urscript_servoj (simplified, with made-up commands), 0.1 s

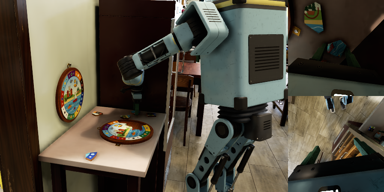R joints 156 9 -138 132 -51 38 -101, 286 -89 330, 0 0 -100, 0 100 0, 110. L joints 58 43 -75 85 60 -72 -71, 443 281 17, 0 0 -100, 92 -40 0, 61. Torso joints 504. Base. Camera -816 1038 569, 80 -52 -30, -53 -85 4
right: servoj([2.7271, 0.1526, -2.4003, 2.3028, -0.8966, 0.6554, -1.7664])
right: rq_move(0)
left: servoj([1.0053, 0.7473, -1.3121, 1.4797, 1.0459, -1.2572, -1.2335])
left: rq_move(113)
set_torso([0.504])
set_base([0.000, 0.000, 0.0000])

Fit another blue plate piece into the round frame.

left: servoj([1.0051, 0.7474, -1.3121, 1.4801, 1.0457, -1.2571, -1.2326])
left: rq_move(144)
set_base([0.000, 0.000, 0.0001])
